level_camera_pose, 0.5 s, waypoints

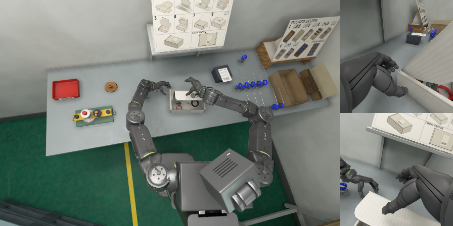R 186 863 426, -44 89 11, -2 -14 99, 74, tips 12 -4 105, 18 83 105, 3 83 105, -11 83 102, -24 83 89. L 82 1049 487, 61 74 -28, -49 7 -87, 50, tips 13 -8 105, 18 -71 106, 3 -71 105, -10 -71 102, -23 -73 92. Base. Camera 1133, 9 95 29, 100 -9 0
R546716357456589511498486599074t500500500i500500500m500500500r500500500l500500500 L521762372561574472451507413050t500500500i500500500m500500500r500500500l500500500 B500500500

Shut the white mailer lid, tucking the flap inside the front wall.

R547723356456589511498486599074r500499500 L528771368561574472451507413050
